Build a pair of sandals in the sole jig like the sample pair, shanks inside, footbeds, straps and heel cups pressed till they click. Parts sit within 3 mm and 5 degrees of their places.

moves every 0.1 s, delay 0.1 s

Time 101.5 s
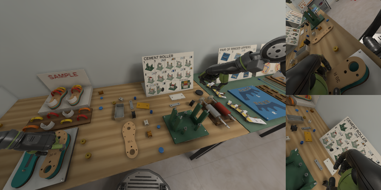C544 R577573340500600500437500578010t517529606i517565608m507544574r490540566l479539560e629556265 L399624284498600498403498477031t516483609i516421608m506454563r490457556l478458551e372566210 E501544

L501504500500499500500e501502498
L500503500e501502497
L500502500500501500500e499498500
L500501500500502500500e499500502
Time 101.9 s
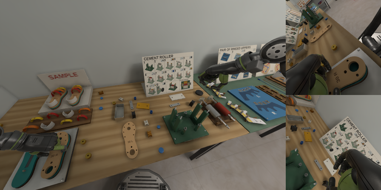C544 R577573340500600500437500578010t517529606i517565608m507544574r490540566l479539560e629556264 L399627284497600498403497477031t516483609i516421608m506454563r490457556l478458551e372567210 E501544

L501501500e500501501
L501502500t500484495i503517495e500500499
L500501500500499500500t500494499i501506499
L500498500t500501502i500499502
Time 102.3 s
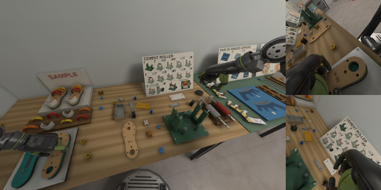C544 R577573340500600500437500578010t517529606i517565608m507544574r490540566l479539560e629556264 L399628284497600498402497478031t517483609i516421608m506454563r490457556l478458551e371567211 E501544

L500494500t500502505i499497505
L501491500t499502505i499496505
L501488500t500503503i500496505m500501503r500502502l500501502
L500487500t500499496i501506495m500502511r500503510l501503509
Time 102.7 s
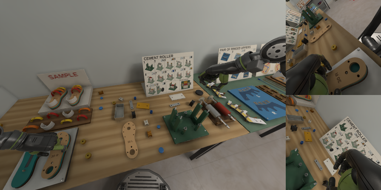C544 R577573340500600500437500578010t517529606i517565608m507544574r490540566l479539560e629556264 L399626284497600498403497477034t516485613i515418613m506454563r490457556l478458551e371567211 E501544

Lt501491493i502512494
L499499501501499500500i501511494
L499502502t500493496i501509498
L499503502t500498498m500500501
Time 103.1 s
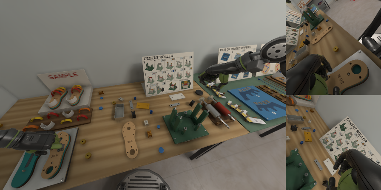C544 R577573340500600500437500578010t517529606i517565608m507544574r490540566l479539560e629556264 L399623284497600498403497477022t517479608i517427608m506457573r490460566l479461560e372567210 E501544

L499503502500499499500
L499502502
L499502501501500499500t500497500
L500502501501500499500t500499500i500502500l500500499
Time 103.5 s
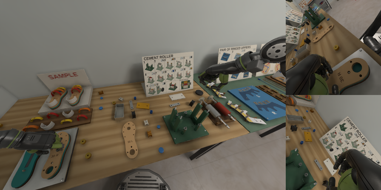C544 R577573340500600500437500578010t517529606i517565608m507544574r490540566l479539560e629556264 L398624285498600498403498476017t517477606i517432607m506457574r490460566l479461560e371567211 E501544

L500502501501499499500t500494498i501508497m500500498r500500498l500499498
L499502502t500499500i500502500m500499500r500501500l500499500
L499502502500499500500i500498501r500500501
L499503502500499500500m500500501r500500501l500500501
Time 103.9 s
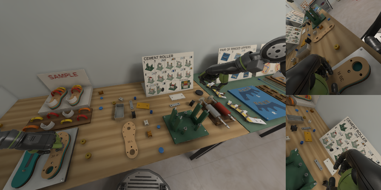C544 R577573340500600500437500578010t517529606i517565608m507544574r490540566l479539560e629556265 L398625286500600500403500475010t517472605i518437606m506457573r490460565l479461559e371567211 E501544

L500508501
L500512500
L500511500
L499512499500500500500
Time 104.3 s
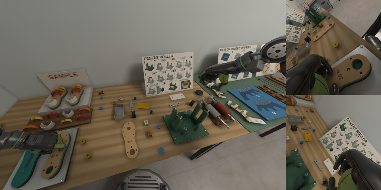C544 R577573340500600500437500578010t517529606i517565608m507544574r490540566l479539560e629556265 L398628287500600500403500474014t517474606i518434606m506456574r490460566l478461560e371566212 E501544

L499513499i499498502
L499513499t501500502
L499513499t501499501i500500501
Lt501496500i500504500m500500497r500500497l500500498
L499507499t501492499i501507499l501500497
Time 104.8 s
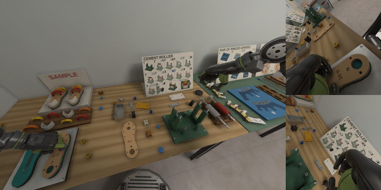C544 R577573340500600500437500578010t517529606i517565608m507544574r490540566l479539560e628556265 L397629287500600501403500474013t517473604i518433605m506457574r490460566l478461560e370566213 E501544

L499501499t501491499i501509499m500500497r500500497e501503498
L498495499m500500497r500500497l501499497e502505496
L499488499t501499501i500501501m500500497r500500497e502503496
L501480500t499509503i498491504m500500502r500500502l500500502e501500497
